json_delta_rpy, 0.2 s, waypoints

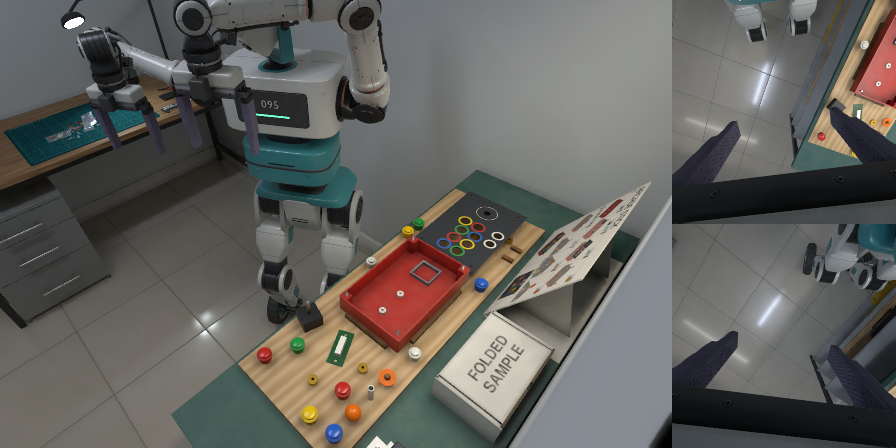R 282 -338 1127, 0 0 -100, 0 100 0, 128. L 373 -7 1230, 0 0 -100, 0 100 0, 128. Base. Camera 1040 452 1681, -71 -23 -67, -28 96 -4

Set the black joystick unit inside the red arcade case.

{"right": {"position": {"x": -0.5, "y": 0.0, "z": 0.2}}, "left": {"position": {"x": -0.6, "y": 0.0, "z": 0.1}}, "base": {"forward": 52.8, "left": 0.0, "turn_left": 0.0}}
